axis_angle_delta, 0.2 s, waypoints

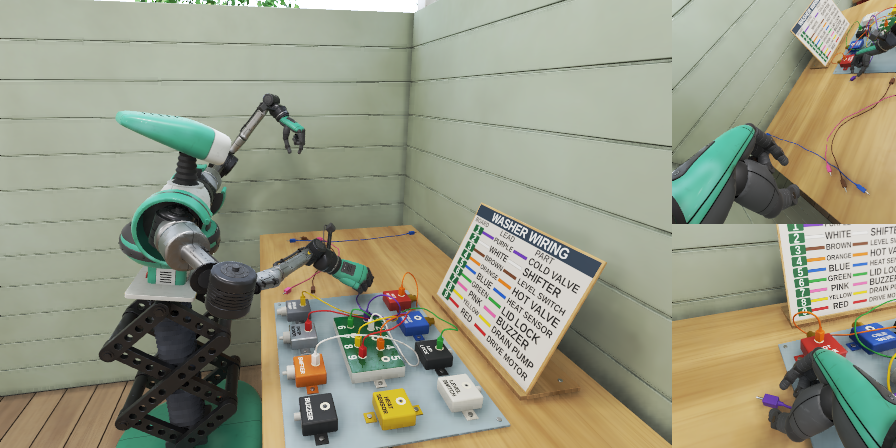R 577 -144 35, 34 54 -77, 85 -52 1, 16, tips 15 25 124, 15 68 126, 6 43 74, -10 40 66, -22 39 59. L 423 386 380, 0 -1 -100, -85 52 0, 16, tips 15 -25 124, 16 -68 125, 7 -43 74, -10 -40 65, -21 -39 60. Base. Camera 298 -1207 594, 17 93 -32, 98 -18 0

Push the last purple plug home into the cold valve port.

right position: 0.7 0.7 -1.3; rotation: -0.01 -0.70 -0.71 0.1; gripper: 1.6; thumb: 0.0 0.0 0.1; index: 0.0 0.0 0.0; middle: 0.0 0.0 0.0; ring: 0.0 0.0 0.0; little: 0.1 -0.1 -0.1
left position: 0.0 0.0 0.0; gripper: 1.5; thumb: 0.0 -0.1 0.0; index: 0.0 0.0 0.0; middle: 0.0 0.0 0.0; ring: 0.0 0.0 0.0; little: 0.0 0.0 0.0
